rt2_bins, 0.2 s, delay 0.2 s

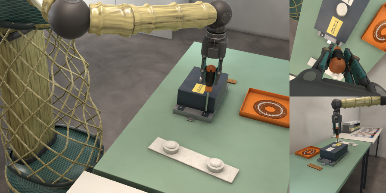R 833 -154 1010, 0 0 -100, 98 18 0, 31. Camera 1088 -1362 1701, -32 78 -54, 92 40 3

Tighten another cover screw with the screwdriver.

0 128 128 128 127 128 101 207
